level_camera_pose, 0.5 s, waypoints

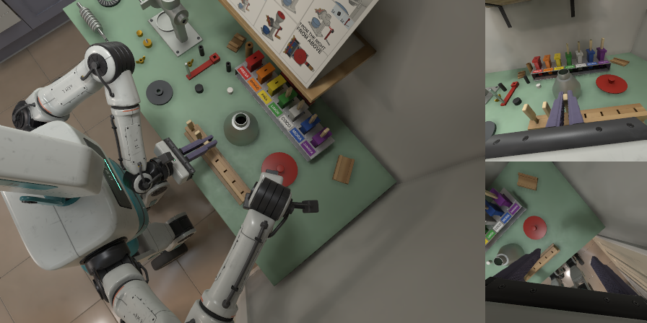R 48 804 63, 0 100 0, -23 0 -97, 128. L -99 948 288, 69 47 56, 63 0 -78, 9. Camera 1063, 0 97 23, 100 0 0
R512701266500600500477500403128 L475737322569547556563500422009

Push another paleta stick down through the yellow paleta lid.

L478721326569547555562501421006
